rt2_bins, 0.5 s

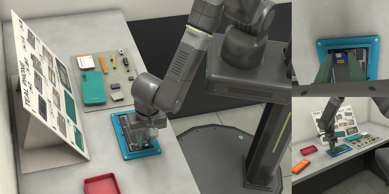R 341 391 33, -3 -1 -100, 91 41 -3, 26. Camera 285 1229 1060, 6 -71 -71, -99 -14 6

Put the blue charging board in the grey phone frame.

0 128 128 125 128 128 128 201
